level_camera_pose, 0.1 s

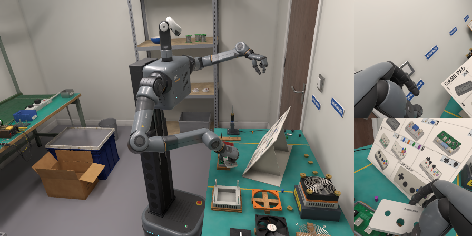R 220 821 1143, -2 91 42, 100 6 -7, 35, tips 16 11 123, 26 79 125, 6 45 63, -14 43 56. L 509 484 1595, 24 90 -36, -65 42 63, 7, tips 16 -29 124, 25 -63 125, 6 -44 75, -13 -40 67. Base. Camera 910, -3 44 90, 100 8 0
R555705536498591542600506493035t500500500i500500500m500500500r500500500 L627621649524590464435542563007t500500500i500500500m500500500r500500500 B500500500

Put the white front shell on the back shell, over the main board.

R556706537504591541597506477019t502516499i499484497 Li500501500
